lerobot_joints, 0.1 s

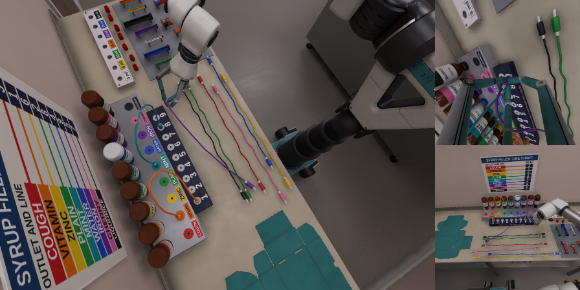R joints 90 79 -95 106 -106 58 82, 576 -388 105, 49 1 -87, -56 77 -31, 8, tips 0 -11 198, 6 3 197, -11 8 199. Torso joints 388. Base. Camera 624 -16 784, -18 -20 -96, -88 48 7
{"j1.pos": 90.1, "j2.pos": 78.9, "j3.pos": -94.6, "j4.pos": 105.7, "j5.pos": -106.5, "j6.pos": 58.2, "j7.pos": 81.9, "grip.pos": 5, "thumb_x.pos": 0.0, "thumb_y.pos": -10.8, "thumb_z.pos": 198.3, "index_x.pos": 5.7, "index_y.pos": 3.1, "index_z.pos": 197.4, "middle_x.pos": -11.3, "middle_y.pos": 8.2, "middle_z.pos": 199.1, "t1.pos": 388.3, "forward.pos": 0.0, "left.pos": 0.0, "turn_left.pos": 0.0}

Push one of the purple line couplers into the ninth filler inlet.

{"j1.pos": 90.7, "j2.pos": 75.9, "j3.pos": -97.9, "j4.pos": 99.3, "j5.pos": -102.2, "j6.pos": 50.6, "j7.pos": 84.6, "grip.pos": 0, "thumb_x.pos": 0.0, "thumb_y.pos": 1.4, "thumb_z.pos": 194.0, "index_x.pos": -2.7, "index_y.pos": -1.4, "index_z.pos": 194.4, "middle_x.pos": 3.2, "middle_y.pos": -5.6, "middle_z.pos": 192.2, "t1.pos": 386.0, "forward.pos": 0.0, "left.pos": 0.0, "turn_left.pos": 0.0}
